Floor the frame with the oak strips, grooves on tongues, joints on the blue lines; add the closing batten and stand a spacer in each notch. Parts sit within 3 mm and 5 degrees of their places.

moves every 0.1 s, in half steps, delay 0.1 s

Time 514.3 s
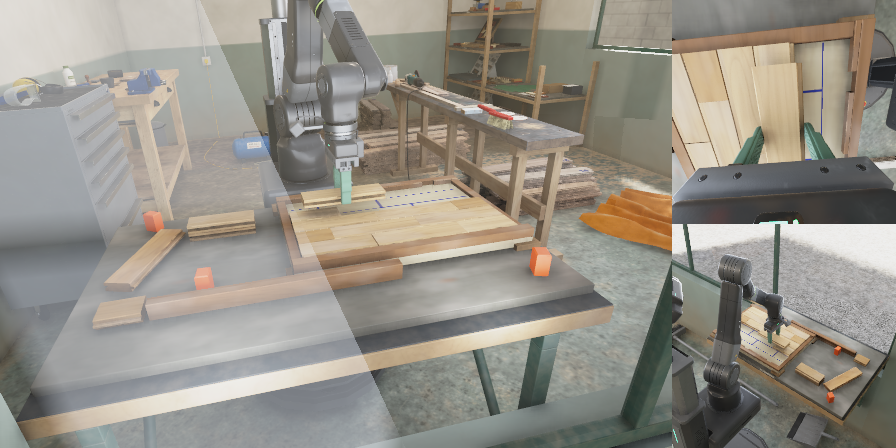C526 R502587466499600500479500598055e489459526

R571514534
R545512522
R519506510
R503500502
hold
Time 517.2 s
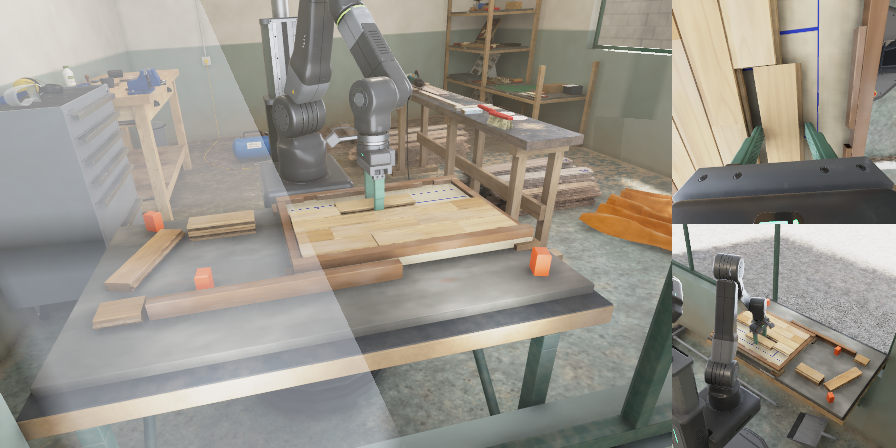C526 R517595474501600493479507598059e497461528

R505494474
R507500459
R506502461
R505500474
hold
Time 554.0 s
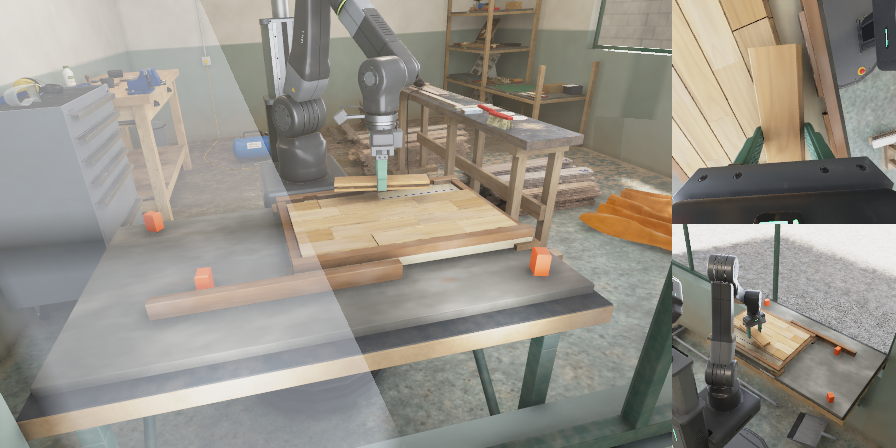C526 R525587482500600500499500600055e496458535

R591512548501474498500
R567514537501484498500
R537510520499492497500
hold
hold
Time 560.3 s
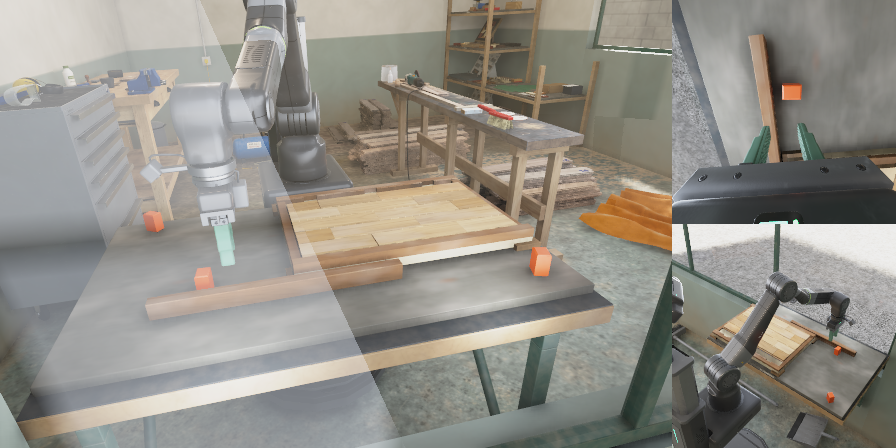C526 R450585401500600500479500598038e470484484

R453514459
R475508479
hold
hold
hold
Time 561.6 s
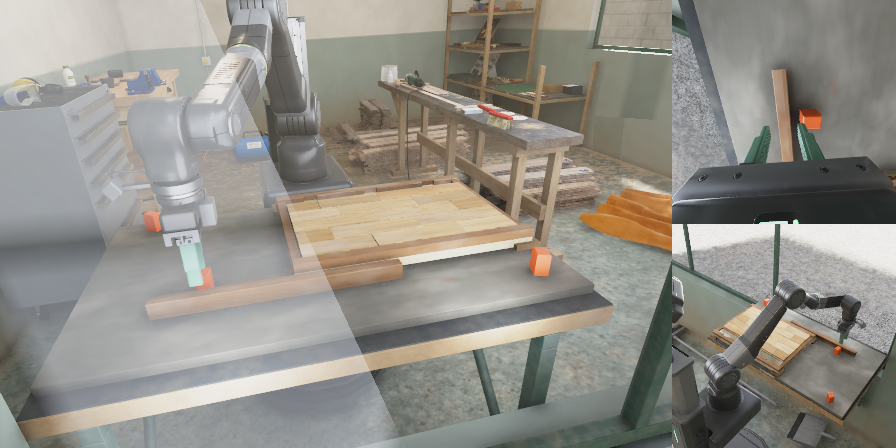C526 R441588394500600500479500598038e464493476

R520498506
R543498511
R568498516
R585502520
R591508521
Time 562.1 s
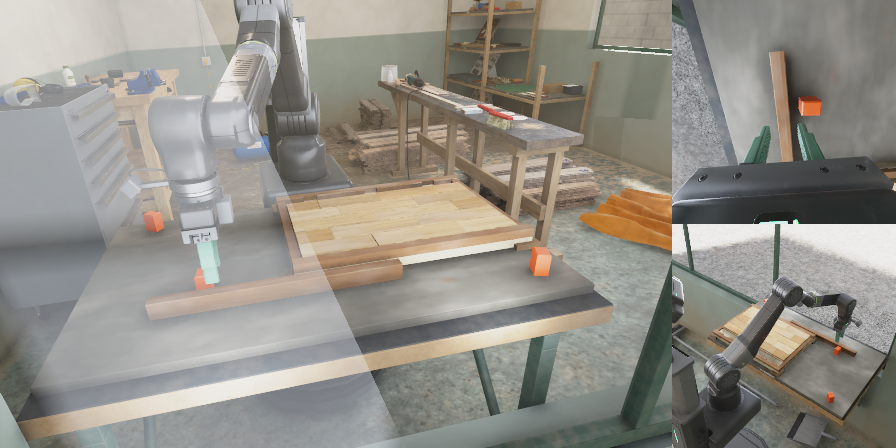C526 R449588395500600500479500598038e468490478

R587514521
R571522516
R556530513
R537532510
R522528507
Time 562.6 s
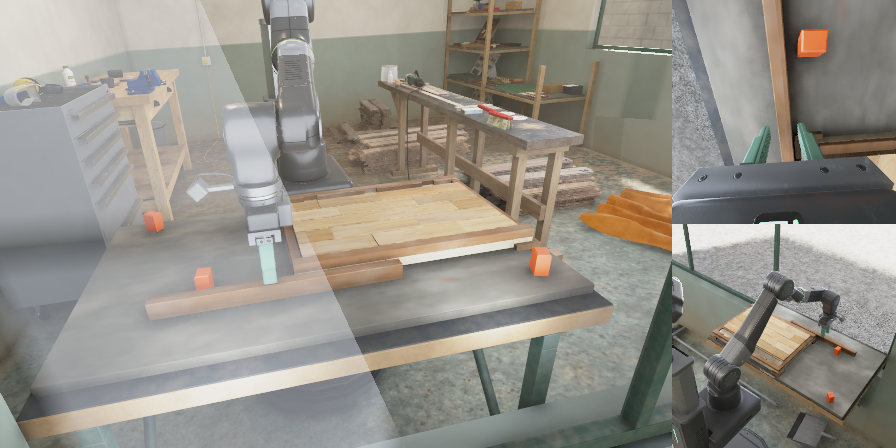C526 R470593400500600500479500598038e479489480

R507518504
R501510503501500498462
R499504502
hold
hold
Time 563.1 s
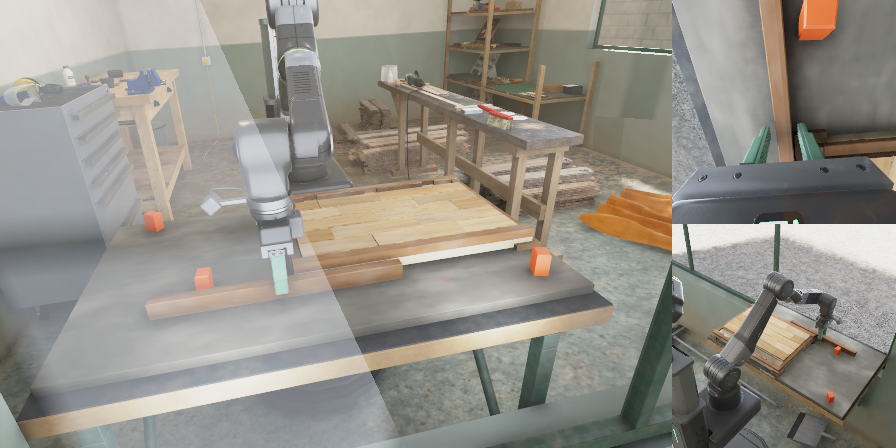C526 R472598400500600500479500598037e480490479

hold
hold
R501494503
R501468503
R502440504499502502500
R512422525499514502500
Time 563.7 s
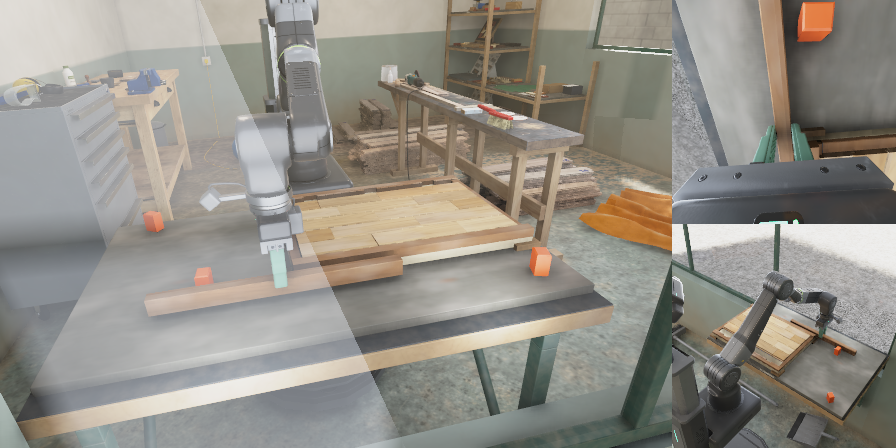C526 R472594400500600500480500598021e480489479

R526426551500528500500
R533448570500544500500
R537476575500554500500
R537494572500558500500
R533498567500560500500
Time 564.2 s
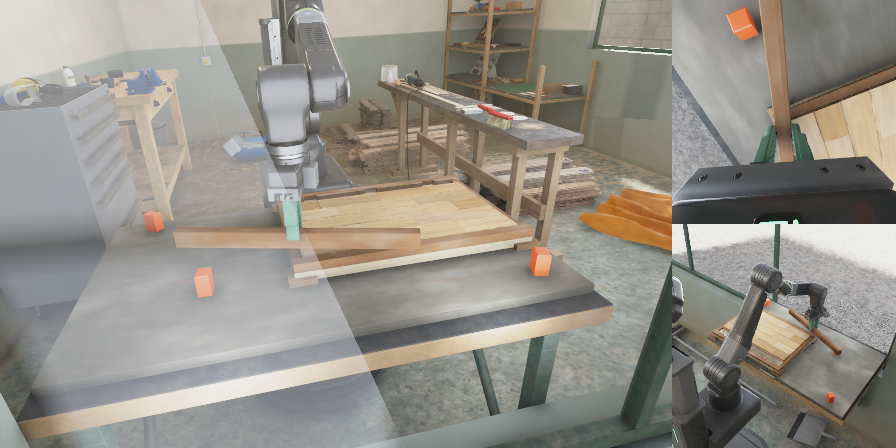C526 R480582415500600500515500599021e482476493

R530498563501560498500
R528498559501560498500
R528498556500558500500
R526498555500558500500
R527496554500560500500
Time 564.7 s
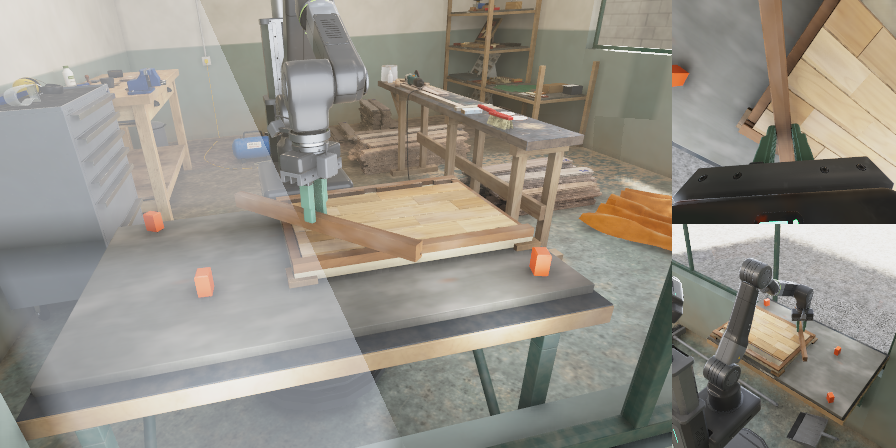C526 R488582431500600500565500576021e485469505

R525498553500560500500
R525498553501560498500
R524498551501560498500
R524498551500558500500
R524498551500558500500
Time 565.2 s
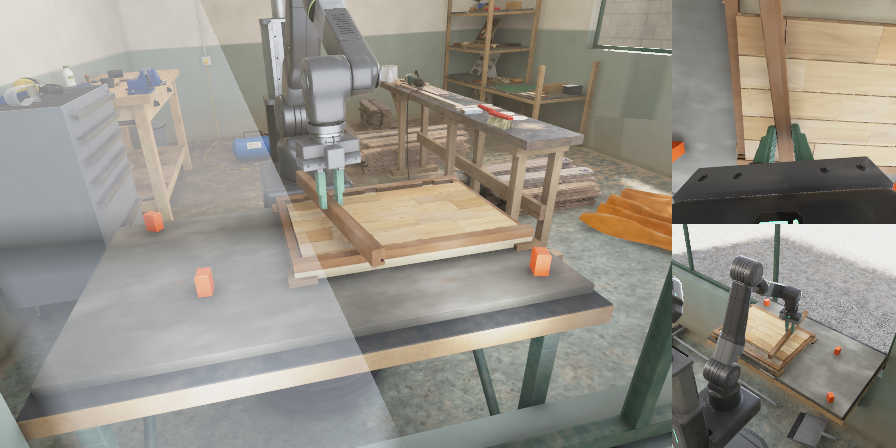C526 R494582444500600500595500530021e487464514

R524498551500560500500
R525496550500560500500
R524496551501560498500
R525498553501560498500
R524498554500560500500
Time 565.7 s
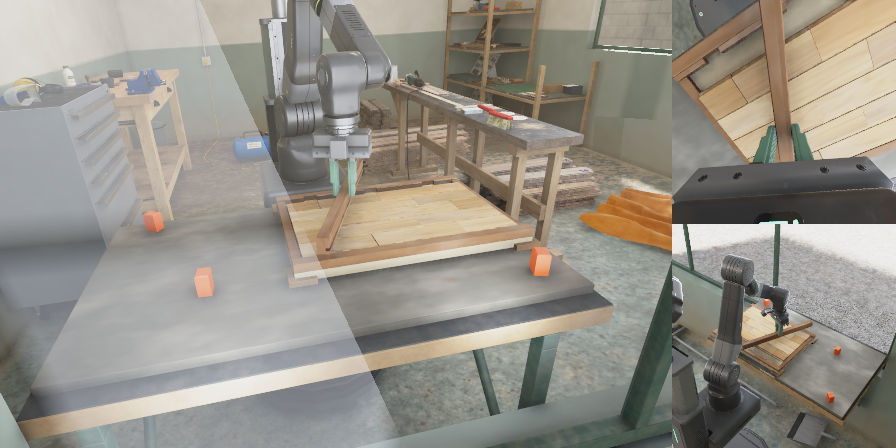C526 R501582457500600500597500475021e488460523

R526498555500558500500
R528498556500558500500
R528498556501560498500
R530498560501560498500
R529498565500560500500
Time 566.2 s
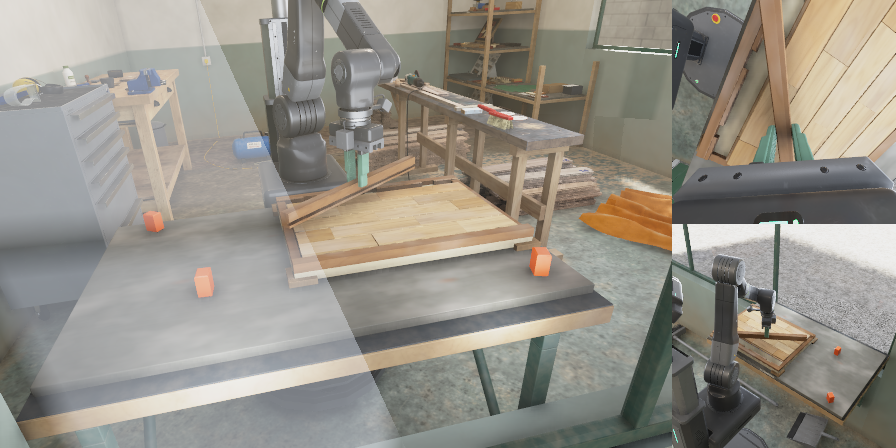C526 R508582472500600500569500428021e488457533

R532502571500560500500
R536506574501558498500
R533512570501548498500
R528514556500536500500
R516508534500520500500
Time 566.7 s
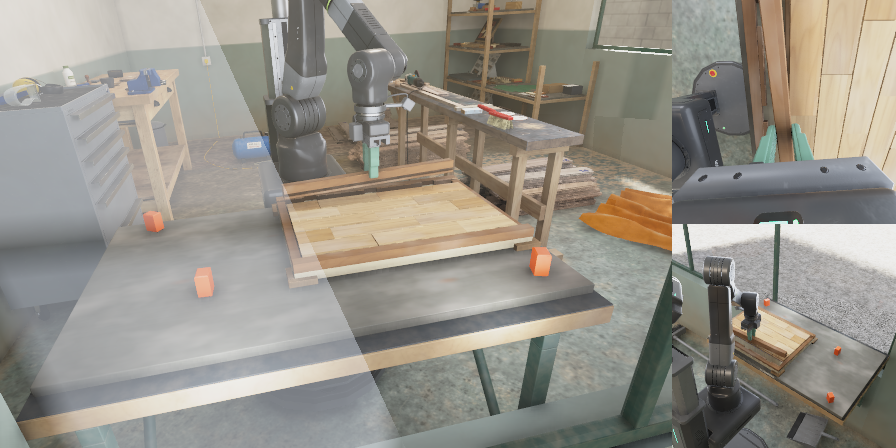C526 R517584490500600500526500404021e488455542

hold
hold
hold
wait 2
R497500501
hold
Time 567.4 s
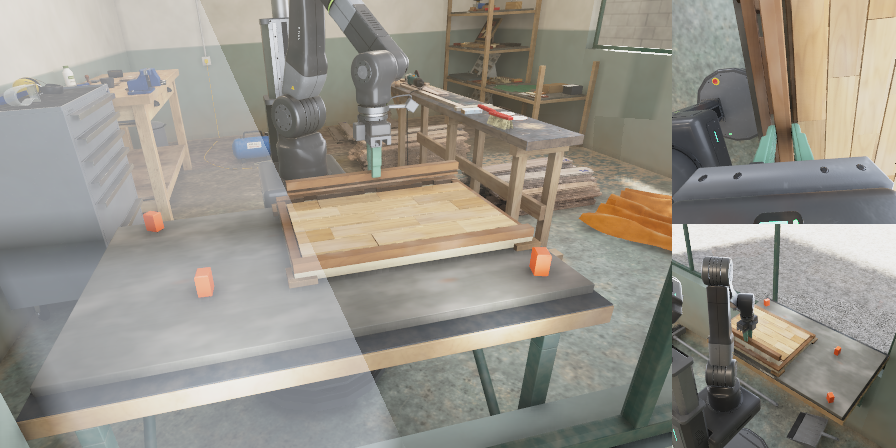C526 R519585493500600500521500402021e489455544

R498500499
hold
hold
hold
R497512501501500498500
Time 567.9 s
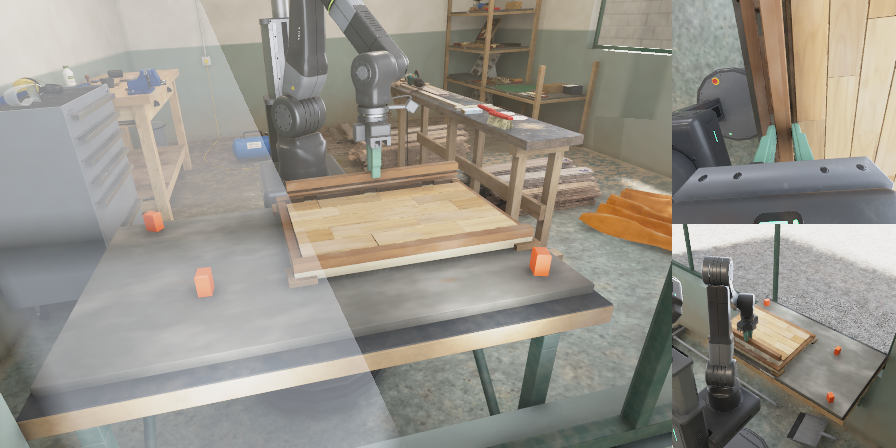C526 R519585492500600500521500402021e489455543

R497528501501500496500
R497530501501500496500
R498522499
R496510499501500498500
R493506500
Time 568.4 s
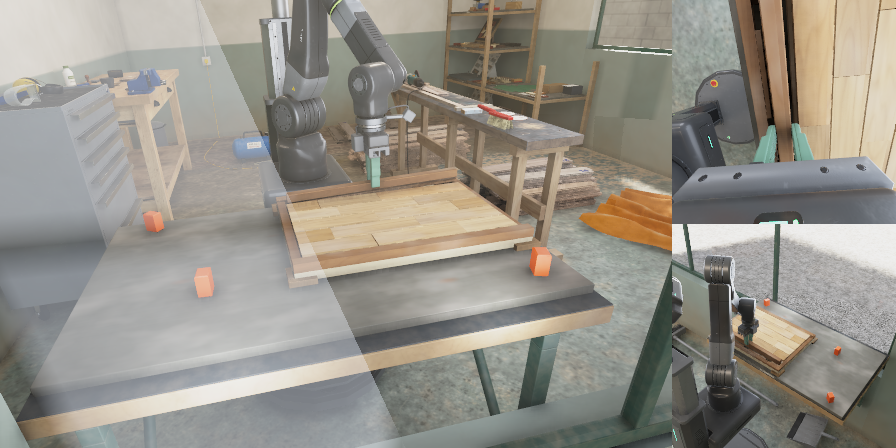C526 R518591492502600501521500402021e492456540

R493504500499500502500
R497508501
R502506501499500502500
R502504497501500503500
R503502492500500500500
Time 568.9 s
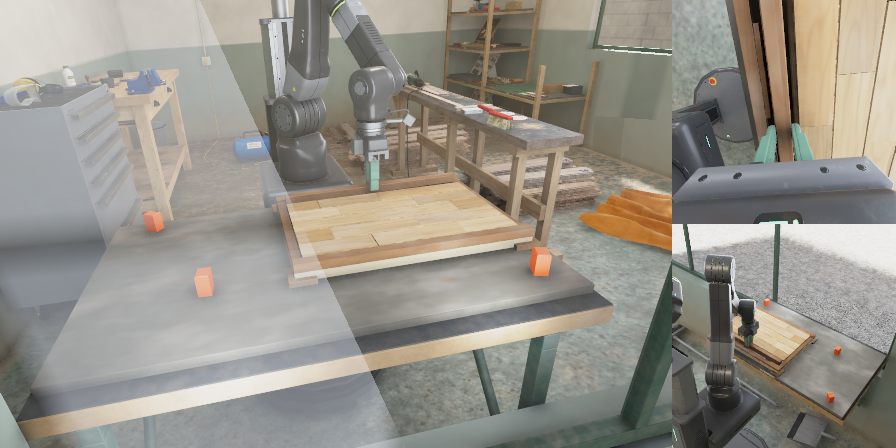C526 R518593492500600500521500402021e494457538

R502500487
R503500485
R503500485
hold
R502500494
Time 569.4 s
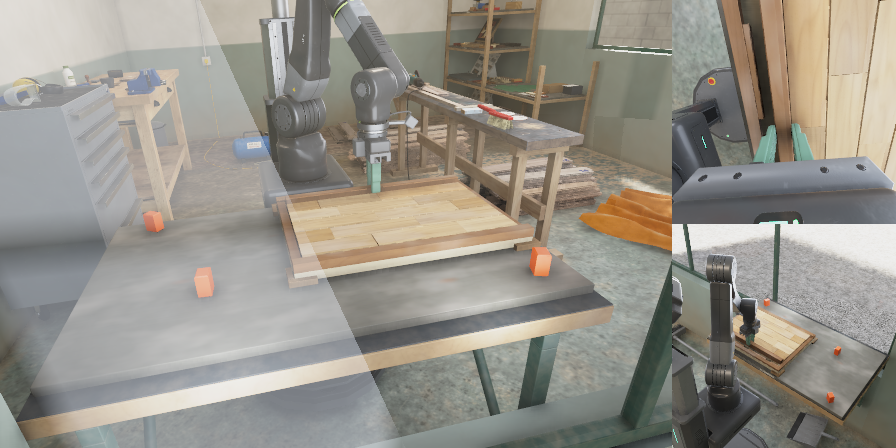C526 R518593489500600501521501402021e495458536

hold
hold
R502500494498500499521
hold
hold
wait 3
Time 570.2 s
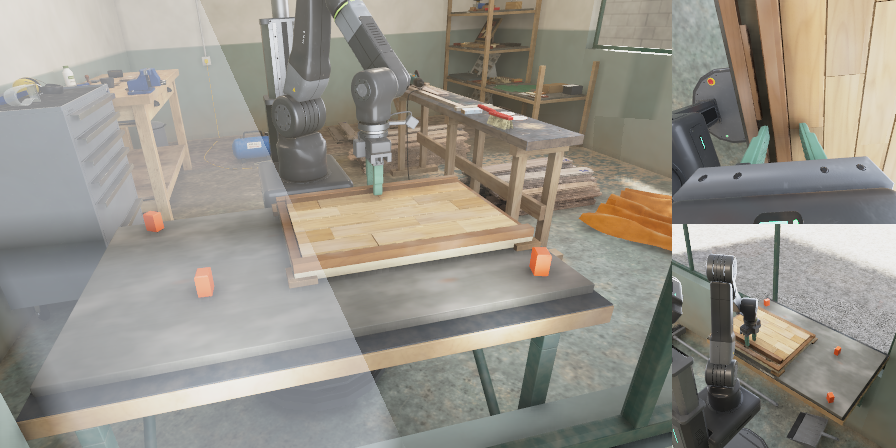C526 R519593488500600501521500402042e495458535

R498492503
R497476505
R493462500
R487454491
R469458470500500500504
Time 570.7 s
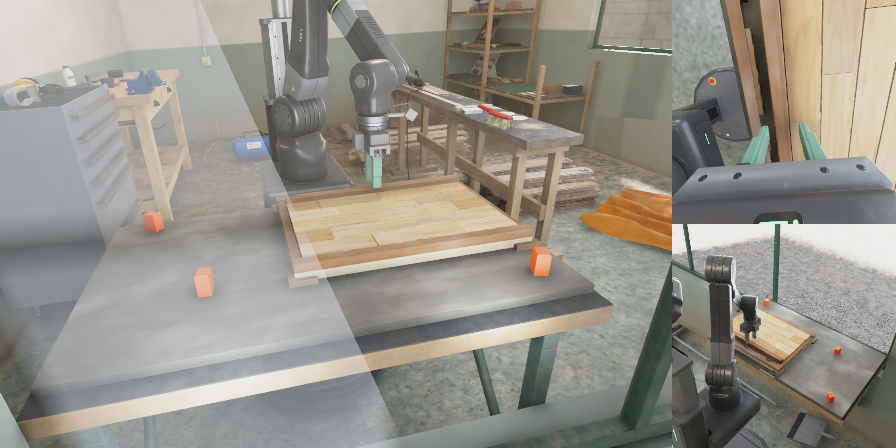C526 R518587488500600500521500402042e492456539

R445470442
R429484422500502500500
R424494419
R424498419499502502500
R422500418499502502500
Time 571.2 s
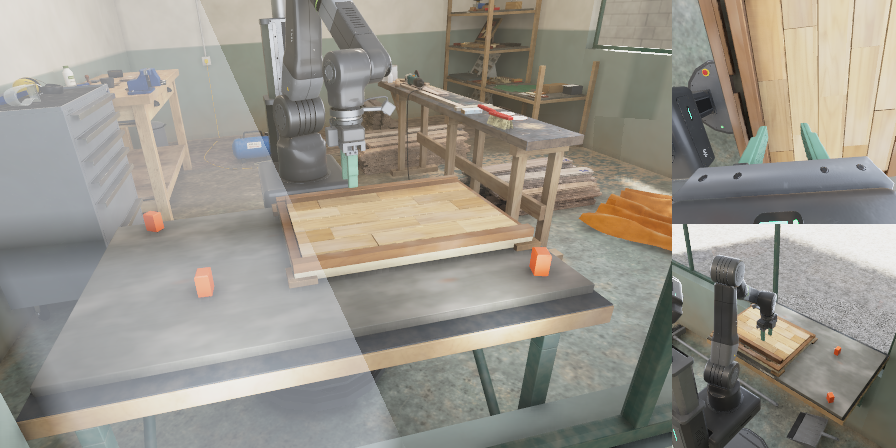C526 R502582472501600501520500402046e486456535

R422500418499504502500
R422500418
R422500418499502502500
R424500419499504502500
R424500419
